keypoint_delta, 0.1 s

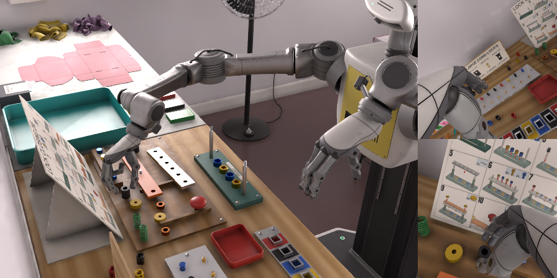R -240 846 1106, 13 94 -32, -93 0 -37, 31, tips 15 27 134, 25 76 135, 7 74 135, -11 43 71. L 248 586 794, 0 100 0, 90 0 44, 104, tips 9 10 133, 25 -112 135, 7 -113 135, -11 -113 131. Base. Camera 882, 0 53 85, 100 0 0

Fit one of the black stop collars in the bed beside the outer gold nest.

R501505500493501498506501503t501503500i500496500m500495500r500500500 L500500500 B500500500
